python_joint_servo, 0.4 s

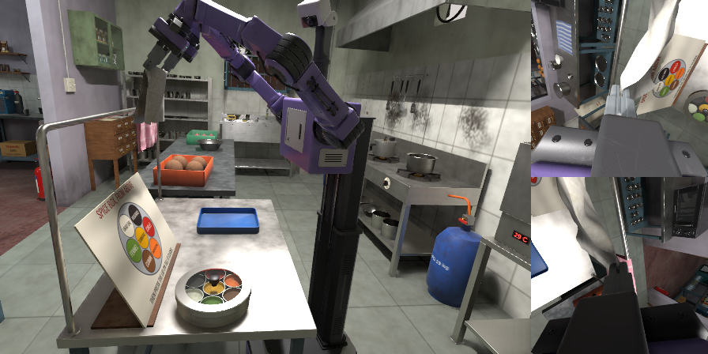R joints 134 22 81 75 -50 -110 6, 592 -102 626, 60 -11 -79, 78 -14 61, 2. L joints 129 22 86 69 -53 -100 -21, 626 88 625, 60 -10 -79, -78 14 -61, 2. Torso joints 843. Base. Camera 534 1031 573, -27 -92 -28, -96 26 6
right.servo_j([2.345, 0.378, 1.414, 1.303, -0.868, -1.926, 0.105])
right.gripper.move(0.002)
left.servo_j([2.246, 0.391, 1.496, 1.201, -0.923, -1.741, -0.371])
left.gripper.move(0.002)
torso.move(0.843)
base.move(0.000, 0.000, 0.000)

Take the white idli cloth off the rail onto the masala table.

right.servo_j([2.414, 0.413, 1.383, 1.532, -0.674, -1.967, 0.305])
right.gripper.move(0.003)
left.servo_j([2.300, 0.596, 1.465, 1.528, -0.760, -1.853, -0.207])
left.gripper.move(0.003)
